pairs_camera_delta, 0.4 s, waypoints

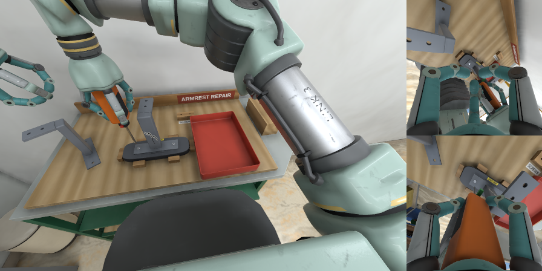R -225 -56 382, -1 67 74, 99 -12 12, 42, tips 0 -28 145, 28 16 146, -23 13 146. L -401 -102 371, 39 39 83, -4 -90 44, 18, tips 0 17 132, 15 -9 133, -15 -8 133. Base. Head -8 48. Camera 1317, 0 -67 -75

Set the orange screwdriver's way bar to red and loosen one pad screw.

R: position x=+2 y=+0 z=+21 rotation rx=+0.0 ry=-6.7 rz=-6.7 grip=-15 thumb thumb_x=+0 thumb_y=+28 thumb_z=-15 index index_x=-42 index_y=-21 index_z=-27 middle middle_x=+39 middle_y=-16 middle_z=-27 | L: position x=+1 y=+0 z=+1 grip=+1 thumb thumb_x=+0 thumb_y=+1 thumb_z=+0 index index_x=+1 index_y=+0 index_z=+0 middle middle_x=-1 middle_y=+0 middle_z=+0 | base forward=+0 left=+0 turn_left=+0.0
